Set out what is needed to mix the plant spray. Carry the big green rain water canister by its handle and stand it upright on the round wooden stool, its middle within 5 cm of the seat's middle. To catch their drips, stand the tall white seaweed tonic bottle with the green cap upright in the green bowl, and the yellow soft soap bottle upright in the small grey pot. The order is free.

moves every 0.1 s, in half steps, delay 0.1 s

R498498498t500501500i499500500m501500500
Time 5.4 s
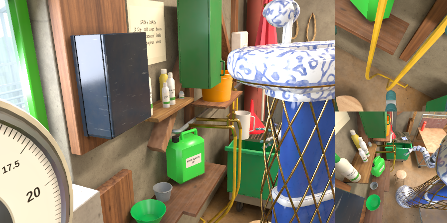C516 R652698713407532518525519595142t500418647i571541647m429541647e720689636

R486496489t500512500i490494500m510494500
R465492473500498498500
R438486456502498496500t500510499i491495499m509495499
R418482441502498496500t500507499i491495499m509495499
R401480432502498496500t500506500i490495500m510495500
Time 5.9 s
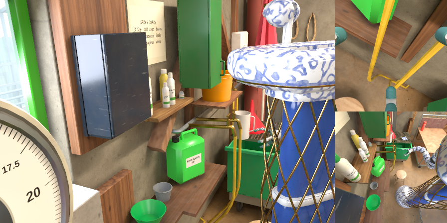C516 R645697708407534517524518595121t500431647i559534647m441534647e718689633

R393476428502498496500t500505500i490494500m510494500e458498458
R387478428500496496500t500506500i489494500m511494500e457496464
R383476432500498496500t500507500i490494500m510494500e457492472
R380478442498500494500t500508500i490494500m510494500e462484489
R374480451494500494500t500508500i490494500m510494500e464482505
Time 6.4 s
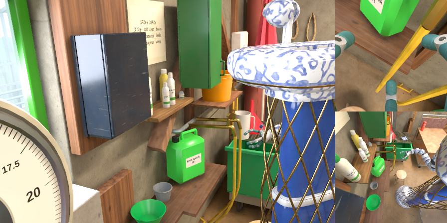C516 R622692694409538516524517596091t500441647i544526647m456526647e710687624

R373480469492502496500t500509500i490494500m510494500e451490526
R377484487490506496500t500509500i491495500m509495500e446492544
R382484502488508494500t500511500i496497500m504497500e444488558
R384484510486510495500t500512500i497498500m503498500e445482570
R387482518484514495500t500504500e437480576
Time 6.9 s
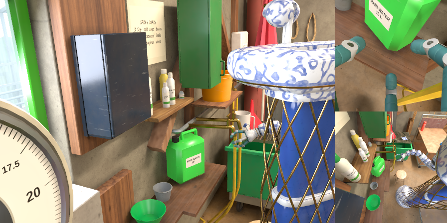C516 R595689689411543516528523593063t500456647i532519647m468519647e700684630

R385482524482516495500t500504499i490494498m510494498e425484577
R383480526480520493500t500504500i499500500m501500500e409484577
R379476526478524491500t500507499i494497498m506497498e387484572
R375468527478530491500t500503501i504502501m496502501e366482565
R377460527476534489500e352478558
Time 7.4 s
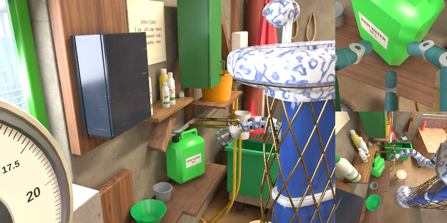C516 R570685694416550520541534585049t500465646i527516646m473516646e682680647

R383454524476538489500i504502501m496502501e344474548
R395450518474540489500e347464540
R406444513476540491500e366446545
R418442505478542493500e388430550
R428438501480542493500e404416556
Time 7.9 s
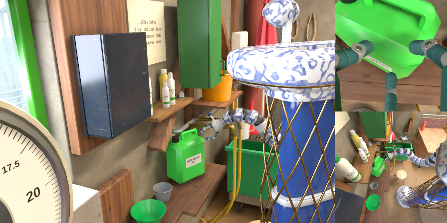C516 R547675698427561531564544563055t500465647i531517647m469518647e650674658

R438444496482538493500e414416549
R448446494484534495500e423422539
R462458493486528497500e437436526
R470464491490522498500e449450518
R480476495494516498500e464466511
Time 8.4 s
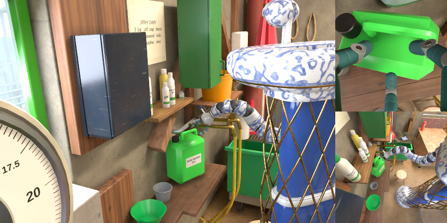C516 R536664699439568540579548538055t500465647i531518647m469518647e632657667

R490488496
R496494496
hold
hold
hold
hold
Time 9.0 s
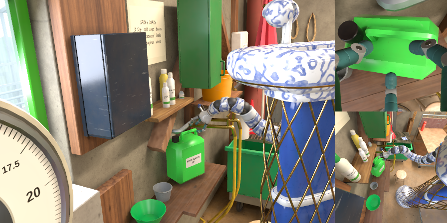C516 R534662698442569542581548533055t500465647i531518647m469518647e627652669

R498500496
R498498494
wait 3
R484512507502500502500e506496508
R469524517504498504500e513490516
R453538528506498506500e515480521
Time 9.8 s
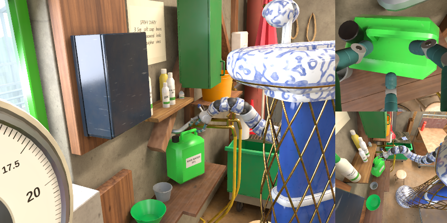C516 R533662698442569542581548533055t500465647i531518647m469518647e627652669

R449542532506498508500e505488516
R451542532
R457534528504500506500
R465530521
R473526517
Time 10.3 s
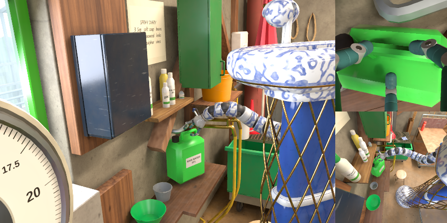C516 R524670705439566544579550535055t500465647i531518647m469518647e627651671

R478520513
R482516511t500507500i495497500m505497500
R488510504t500513500i489494500m511494500
R492506500t500513500
R494504498t500512500i489494500m511494500
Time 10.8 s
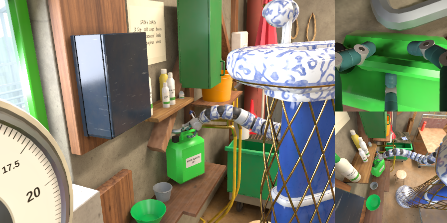C516 R518675709438565544578551535044t500471647i527515647m473515647e624653671

R494506500t500506500i495497500m505497500
R494508500t500505500i495497500m501500500
R494510502t500506497i495497497m506496497
R494510502t500514494i485491492m516490492
R494510500t500519491i480489488m522487488
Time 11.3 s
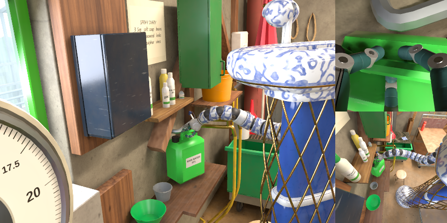C516 R517677709438564545578551535023t500481647i516509646m482511647e623653670

R494510500t500515493i487492492m516491491
R494506498t500507497i496498499m509494495
Rt500502500i501500502m503498499
R496502496t500500501i503502503m500500501
Rt500497501i504502503m499501501
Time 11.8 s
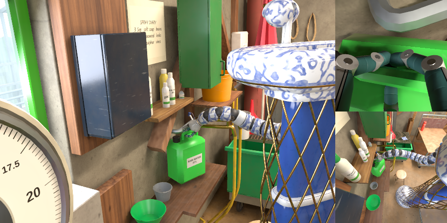C516 R516679710438565545578551535000t500491643i505503641m492504642e622654670

Rt500506497i496498498m506497497
Rt500514493i486492491m516491490
Rt500518489i480488484m521488484
R500500496t500517490i481489485
hold
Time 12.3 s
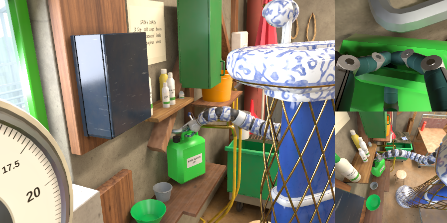C516 R516679710438565545578551535000t500493643i505503642m494503642e622654670

R500498498
hold
hold
R500500496
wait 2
R502492496
R502484496
R508474492
R516468487500498500500t500516490
R525468481500496500500i481488485
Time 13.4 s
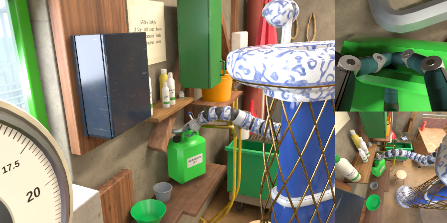C516 R516677710438565545579551535000t500494643i505504642m494504642e622653671

R531474479500492500500m520488485
R525482481
hold
hold
hold
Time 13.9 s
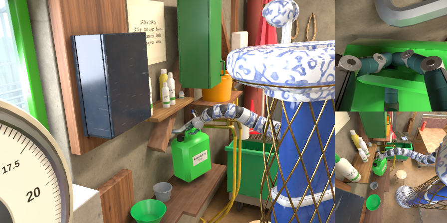C516 R521673707436564543577551538000t500495643i505504642m494504643e628651672

R498498496500500500500
R500498496
Rt500515490i482489485m520488484
Rm519488484
Rt500514490
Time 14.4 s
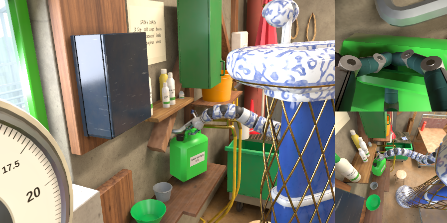C516 R521673707436564543577551539000t500495643i505504642m494504643e628651672

Rt500511492i485491488m516489487
Rt500505495i492495494m509493493
Rt500499500i499500500m501498499
Rt500494502i506504503m495501502
Rt500495502
